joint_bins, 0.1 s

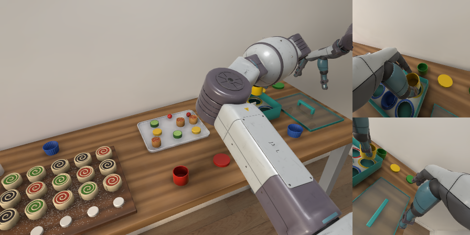R joints 121 74 -68 104 -105 75 -150, 761 -460 117, 1 0 -100, 100 0 1, 119, tips 21 -14 152, 30 130 154, 6 130 155. L joints 142 0 -98 77 67 -88 124, 854 -239 117, 22 -26 -94, -76 -64 0, 30, tips 21 -23 153, 22 -91 155, 9 -55 84. Torso joints 292. Camera 103 527 676, 73 -36 -58, -47 -88 -5

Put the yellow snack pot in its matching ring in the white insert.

128 128 128 128 128 128 128 255 128 128 128 128 128 128 128 128 128 126 128 127 129 126 129 129 30 128 128 128 128 128 128 128 128 128 128
